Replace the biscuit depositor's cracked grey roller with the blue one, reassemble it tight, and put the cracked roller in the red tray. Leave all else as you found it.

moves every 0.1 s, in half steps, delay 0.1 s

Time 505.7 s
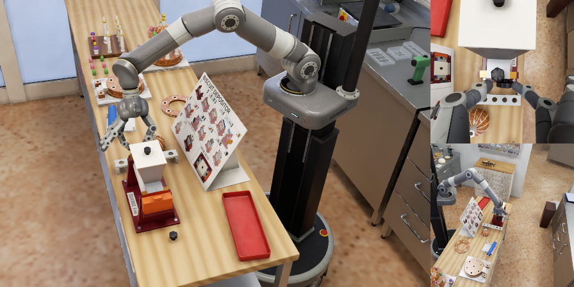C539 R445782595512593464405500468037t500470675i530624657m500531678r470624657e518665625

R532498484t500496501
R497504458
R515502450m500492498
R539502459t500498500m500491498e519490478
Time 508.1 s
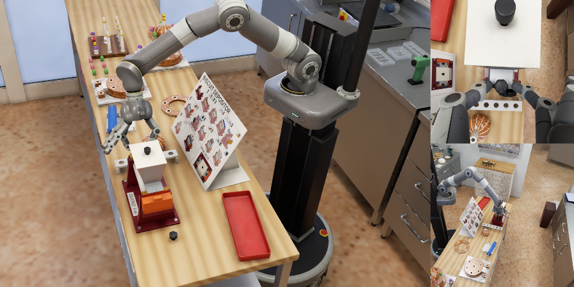C539 R446781590512593465405500468040t500467676i530624657m500530678r470624657e521664622

R510500463500498500500
R477500465
R448500484
R470502516
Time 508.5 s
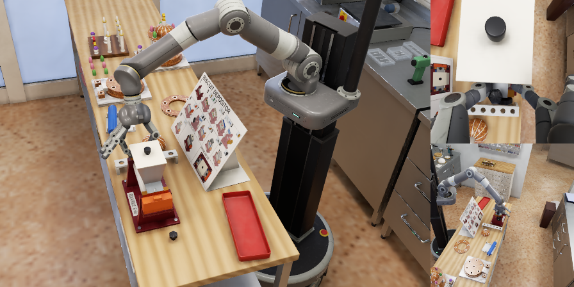C539 R444781583512593465406500467040t500466676i530624657m500530678r470624657e520666620

R500502545t500504500
R483502556t500506499
R458500548t500507499
R487502538t500512498e498498510
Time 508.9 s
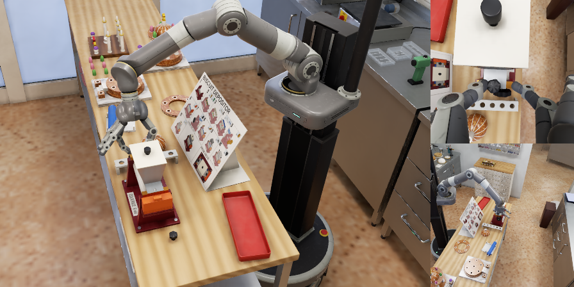C539 R442781590513593465405501468050t500457677i530624657m500530678r470624657e518668622

R538502530t500516498
R573498522t500510498
R573494516t500501500
R530500488t500497500
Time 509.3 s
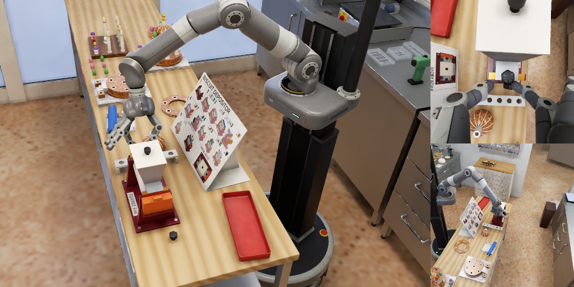C539 R448781596512593464405500467036t500471675i530624657m500530678r470624657e521662625

R497504458
R516502448m500492499
R541502456m500492499
R511500466m500488498
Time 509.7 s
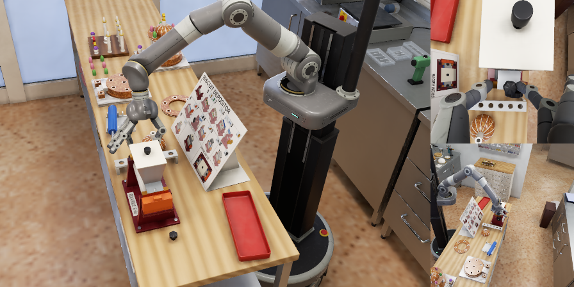C539 R453781589512593465405499468049t500468676i530624657m500540680r470624657e524660623

R457500473m500485497
R425502477m500494498
R430502488m500501500
R472498513m500504501
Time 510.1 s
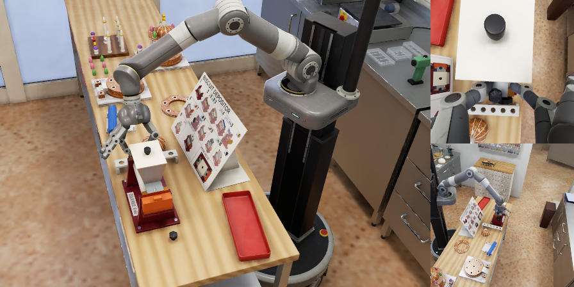C539 R444781583513593465406501467037t500466676i530624657m500526677r470624657e521665620

R500498543
R482500551499500502500t500506499
R459500546t500508499
R487500538t500512498
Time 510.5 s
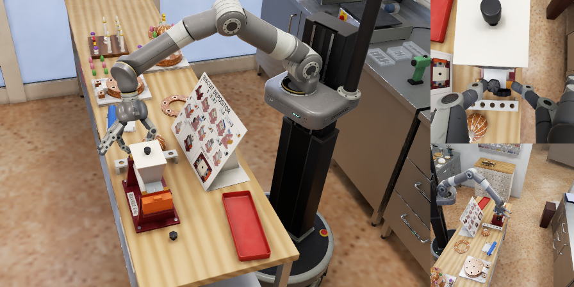C539 R442781590513593464405501468050t500457677i530624657m500530678r470624657e518668622

R539500528t500516497
R574498520t500510498e542448501
R574496514t500501500
R530500488t500497501
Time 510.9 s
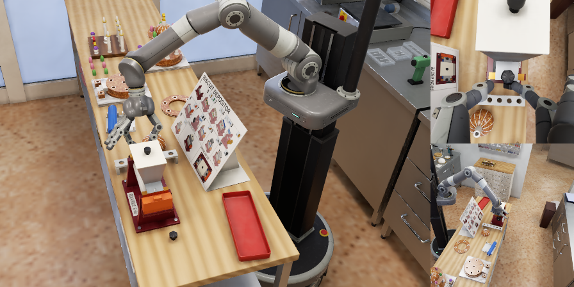C539 R450781596512593464405499468037t500471675i530624657m500532678r470624657e521662625

R498502461t500496501
R516502448m500491499
R541502456m500491499
R512500468m500487498
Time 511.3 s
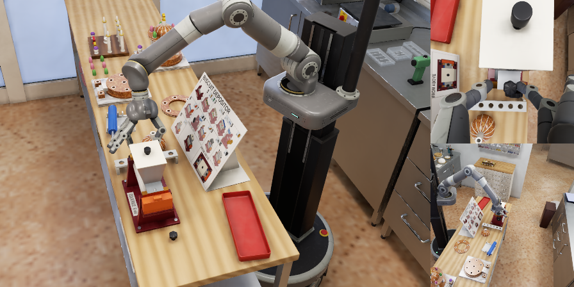C539 R451781591512593464405500468047t500468676i530624657m500539679r470624657e524660623

R465500480m500485497
R453502499m500493499
R472502517m500502500
R491498522m500505501
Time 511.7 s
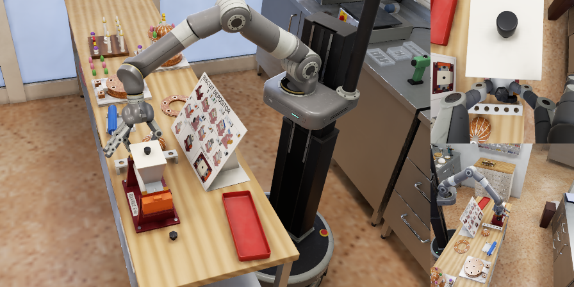C539 R448781587513593465406501467035t500468676i530624657m500526677r470624657e522663621

R495498518
hold
R499500502
hold
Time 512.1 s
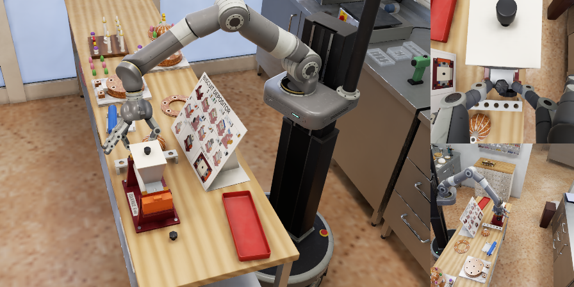C539 R447781590513593464406500467039t500468676i530624657m500530678r470624657e521664622

hold
R506500479
R507500460
R483500466
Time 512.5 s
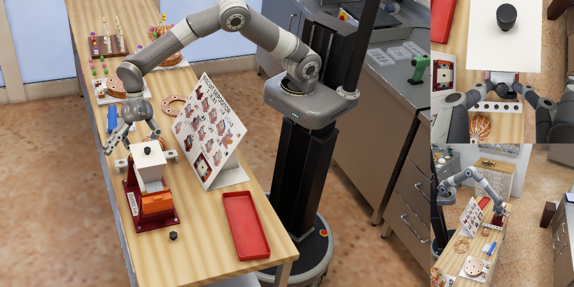C539 R448781587513593464406500467039t500468676i530624657m500530678r470624657e521664622

R458500488
R472502517
R494502538
R483500549501500503500t500505499
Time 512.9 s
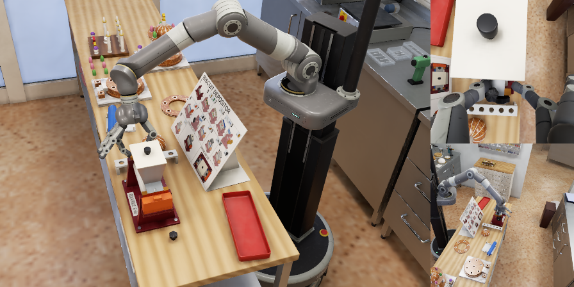C539 R443781584513592464406501467044t500463677i530624657m500530678r470624657e519667620

R470500544t500506499
R491502535t500510498
R521500523t500513498
R534498500t500510498
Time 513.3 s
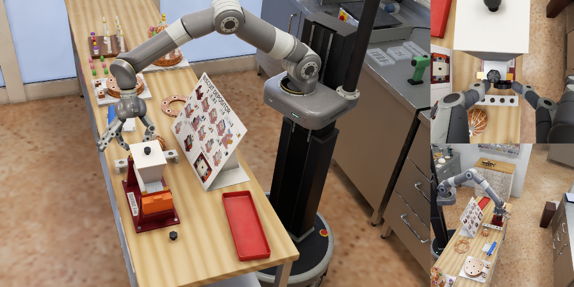C539 R442781594512593465405500468041t500466676i530624657m500530678r470624657e518667624

R524498482t500501500
R511502478t500498500
R504500484t500496501
R503498493
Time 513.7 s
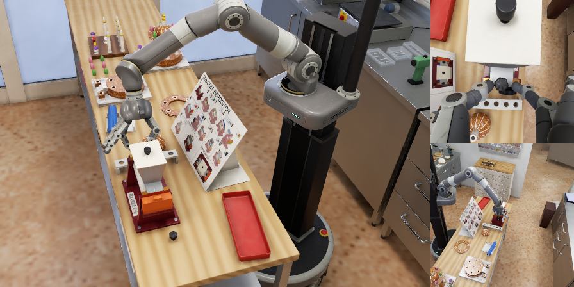C539 R446781590512593465405500467038t500469675i530624657m500530678r470624657e521664623

hold
hold
hold
R510500480
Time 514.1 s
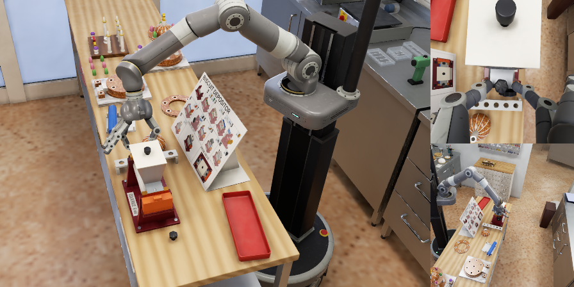C539 R446781590512593465405500467040t500468676i530624657m500530678r470624657e521664623

R514498465
R492498482
R470500510
R474502522
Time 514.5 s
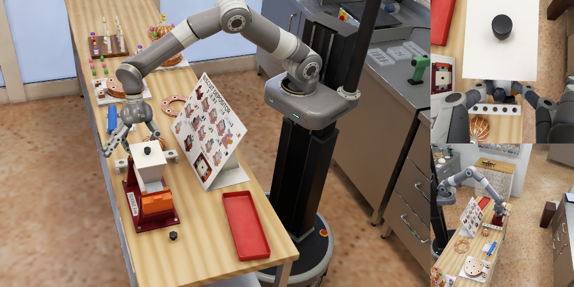C539 R447781585512593465406500467040t500467676i530624657m500530678r470624657e521664621

R488500519
R492498516499500502500t500504499e497502501
R492500514t500506498
R503500514t500507498
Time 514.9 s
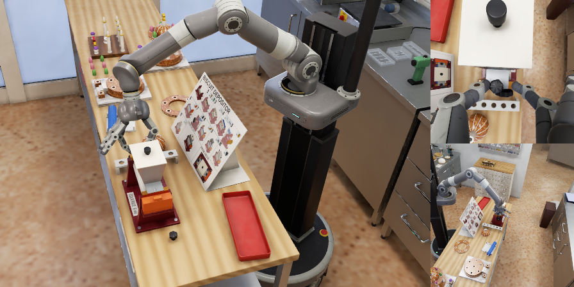C539 R444781589512593464405500468044t500463677i530624657m500530678r470624657e519666622

R514500514500506500500t500508498
R518498503500532500500
R516498491500560500500t500502500
R514498492500572500500t500499501
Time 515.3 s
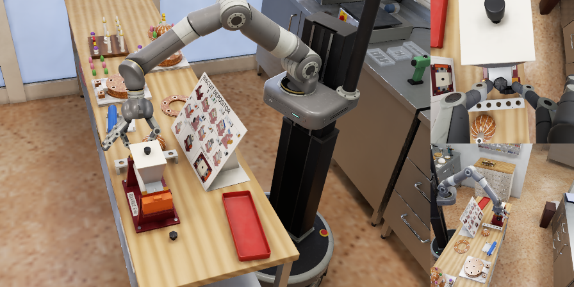C539 R446781591506593463401500484037t500470675i530624657m500530678r470624657e522662622

R507500498502568501500t500498501
R502500501502542501500
hold
Rt500499500
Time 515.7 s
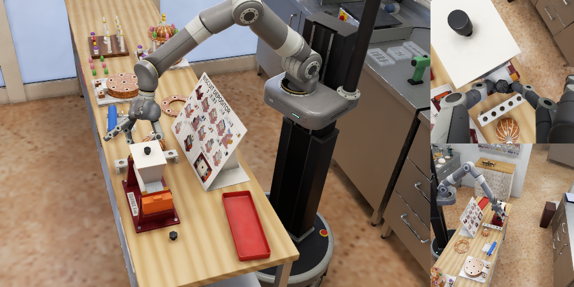C539 R447781590491593464403500525039t500468676i530624657m500530678r470624657e531656618

hold
R500500500500494500500
R497500501500468500500
R495502502499438502500
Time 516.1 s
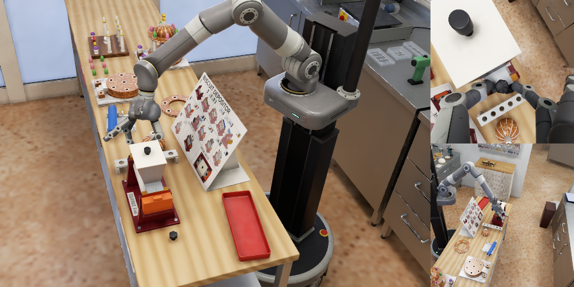C539 R447781590491593464403500523039t500468676i530624657m500530678r470624657e531656618

R493502502500426500500
R495500496500432500500
R504498478500458500500
R509498467
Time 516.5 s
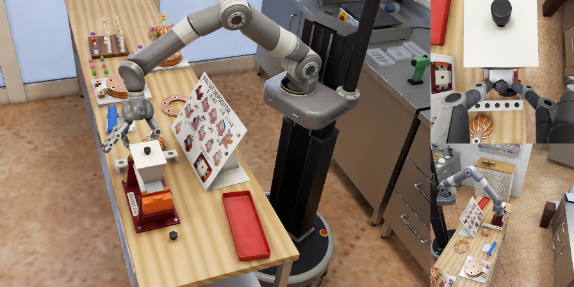C539 R447781589510593464405499470040t500467676i530624657m500530678r470624657e522662622

R493500484
R470500510
R473500520
R486500518
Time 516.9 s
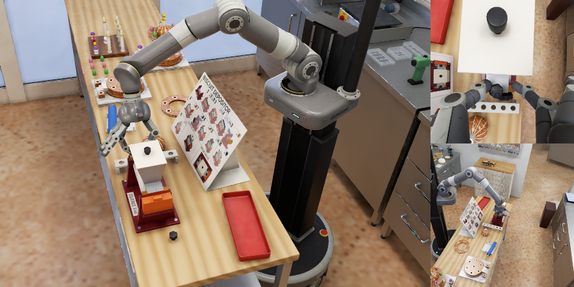C539 R444781587512593464406500467044t500464677i530624657m500530678r470624657e520665621

R491502518t500505499
R492502516t500507499
R501500515t500508498
R515500512500504500500t500509498e511486498
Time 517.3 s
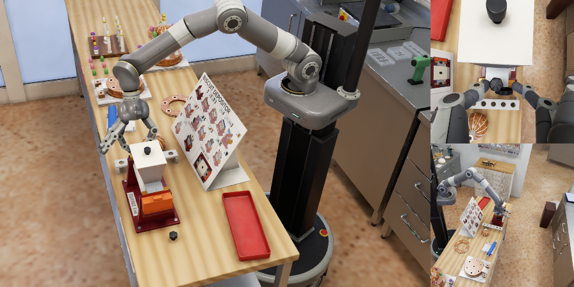C539 R444781590512593465405500467044t500463677i530624657m500530678r470624657e519666623

R519498501500530500500t500508498e528472487
R516498491500560500500t500503499e544460481
R513498494500572500500t500499500e547460478
R507500498500570500500t500498501
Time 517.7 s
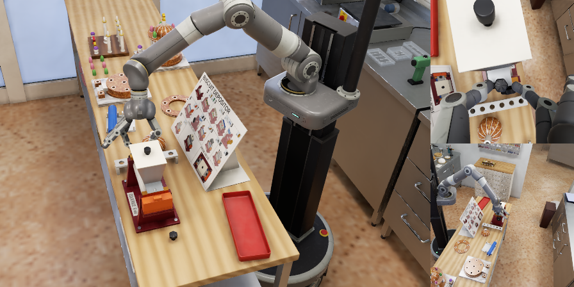C539 R447781590501593462400500498037t500470675i530624657m500530678r470624657e525660621

R502500501500542500500t500497501
hold
hold
R500500500500500500500
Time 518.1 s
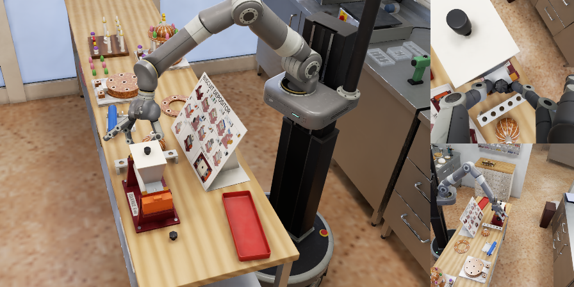C539 R447781590491593463403500524039t500468676i530624657m500530678r470624657e531656618

hold
Rt500504500m500496500
R502502501t500505500
R502502501502500501500m500495500
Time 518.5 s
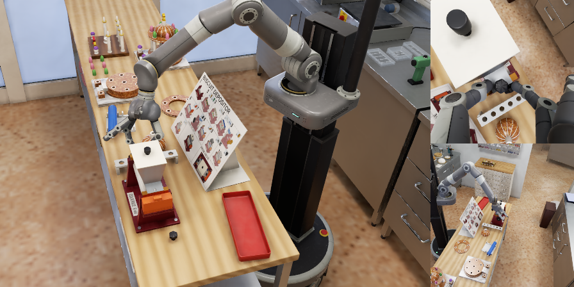C539 R447781590491593463403500524039t500468676i530624657m500530678r470624657e531656618

Rt500505500m500496500
R501500498500496500500t500505500m500496500
R498500499500472500500m500496500
R496500500500448500500t500499500m500495500
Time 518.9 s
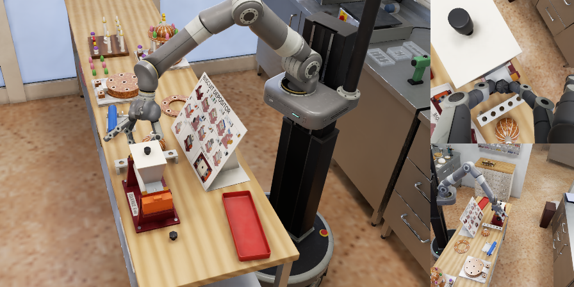C539 R447781590492593463402500520027t500474676i530624657m500524678r470624657e531656618

R494500500500438500500t500504499i500499501m500493498r500499501
R496500500500436500500t500509497i500494505m500487495r500493506
R496500499500436500500t500515495i500493506m500482493
R496500499500436500500i500492506r500492506
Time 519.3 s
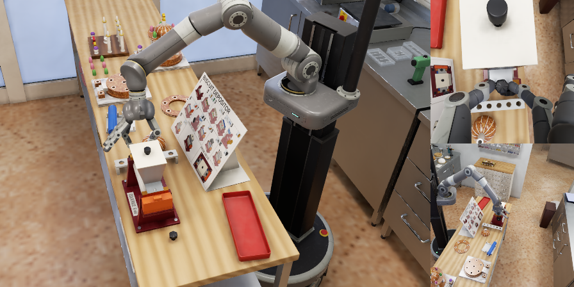C539 R447781590510593464404499472024t500474676i530621660m500522678r470621660e523661622

R496500499501436498500t500515495i500492506m500481493r500492506
R496498499501442498500t500514495i500492506r500492506
R496498499500466500500i500492505r500492505
R498498499500490500500i500492505r500492505
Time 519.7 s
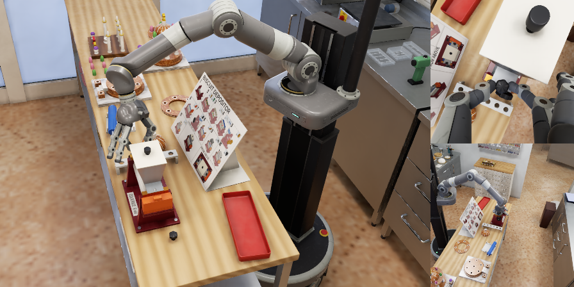C539 R447781590524593472424500435023t500475676i530613666m500522678r470613666e516670623

R500496500i500492505r500492505
R498494499i500492505r500492505
R500492500i500492504r500493504
R500492500
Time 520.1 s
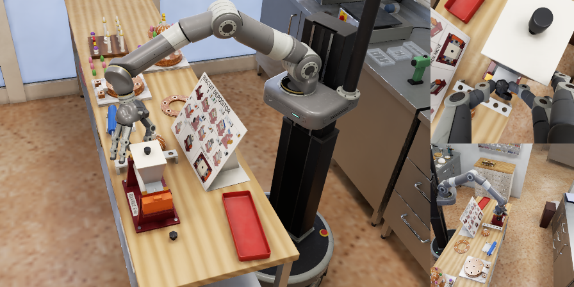C539 R447781590525593473427500432023t500475676i530602673m500521678r470602673e515671623

hold
Ri500496501r500498501
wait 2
R500494500t500507498i500501500m500490497
R500498500t500501500i500502499m500500501r500501500
Rt500499500m500502500
R500500500500506500500t500498500i500501500m500503500
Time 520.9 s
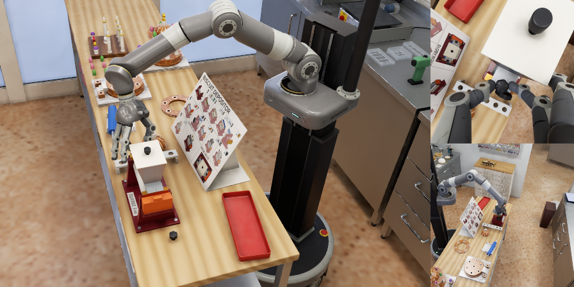C539 R446781590525593473427500432024t500475676i530595676m500522678r470598675e515670623

R501502503500536500500t500497499m500503499
R505502504500568500500t500494499i500508496m500507499r500507496e533460491
R507500503500582500500t500494499i500516491m500506500r500512493
R508500501500586500500t500496500i500516490r500513492
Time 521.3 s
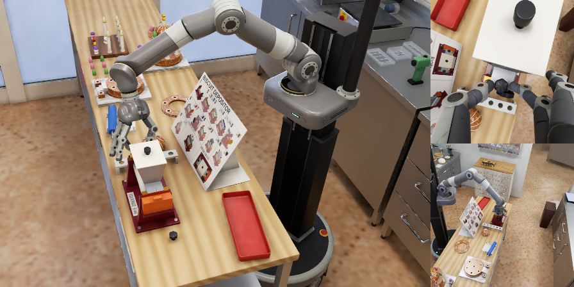C539 R446781590519593468415500448031t500471676i530597675m500525678r470599675e519666623

R506500502499586502500t500499500i500516489r500510493
R506500502499578502500i500513491r500507495
R504500501500548500500i500509493r500505496
Ri500506495r500512490
